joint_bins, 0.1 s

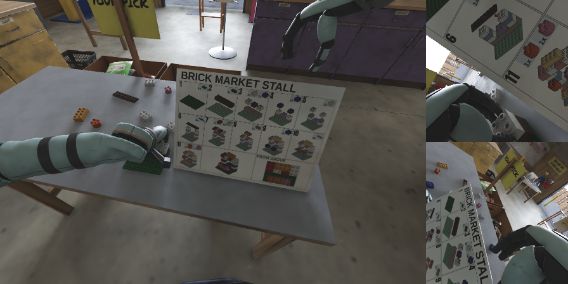R joints 89 68 -27 107 126 -120 73, 520 -198 1122, 0 0 -100, 91 42 0, 52, tips 13 7 104, 18 71 105, 3 71 105. L joints 77 57 -71 116 57 -85 91, 561 127 831, 18 12 -98, -95 29 -14, 26, tips 14 -19 104, 18 -57 105, 4 -58 105. Torso joints 163. Base. Camera 201 -7 1272, 64 -6 -77, -7 -100 2

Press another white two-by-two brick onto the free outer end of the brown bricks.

128 128 128 128 128 128 128 164 128 128 128 128 128 128 128 128 128 128 128 128 127 128 129 127 35 128 128 128 128 128 128 128 128 128 128 128 128 128
